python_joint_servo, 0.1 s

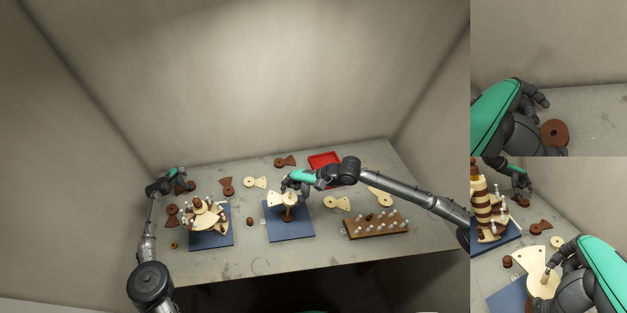R joints 86 42 -75 101 90 -55 31, 511 -3 1026, -24 37 -90, 84 54 0, 28, tips 15 16 125, 15 74 125, 6 45 62, -10 43 56, -22 42 51. L joints 90 42 -101 40 114 -35 17, 723 386 905, 14 -40 -91, -94 -34 0, 40, tips 15 -9 125, 15 -85 126, 6 -43 74, -10 -40 66, -21 -39 60. Torso joints 259. Base. Camera 158 139 1741, 62 2 -79, -11 -99 -12
right.servo_j([1.509, 0.742, -1.317, 1.755, 1.562, -0.964, 0.548])
right.gripper.move(0.028)
right.move_thumb(0.015, 0.016, 0.125)
right.move_index(0.015, 0.074, 0.125)
right.move_middle(0.006, 0.045, 0.062)
right.move_ring(-0.010, 0.043, 0.056)
right.move_little(-0.022, 0.042, 0.051)
left.servo_j([1.572, 0.738, -1.766, 0.700, 1.986, -0.608, 0.288])
left.gripper.move(0.040)
left.move_thumb(0.015, -0.009, 0.125)
left.move_index(0.015, -0.085, 0.126)
left.move_middle(0.006, -0.043, 0.074)
left.move_ring(-0.010, -0.040, 0.066)
left.move_little(-0.021, -0.039, 0.060)
torso.move(0.259)
base.move(0.000, 0.000, 0.000)

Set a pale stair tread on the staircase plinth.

right.servo_j([1.434, 0.744, -1.345, 1.757, 1.504, -0.896, 0.534])
right.gripper.move(0.014)
right.move_thumb(0.017, 0.034, 0.122)
right.move_index(0.017, 0.056, 0.121)
right.move_little(-0.021, 0.041, 0.051)
left.servo_j([1.572, 0.739, -1.767, 0.701, 1.985, -0.607, 0.289])
left.move_thumb(0.015, -0.009, 0.124)
left.move_index(0.015, -0.085, 0.125)
left.move_ring(-0.010, -0.041, 0.066)
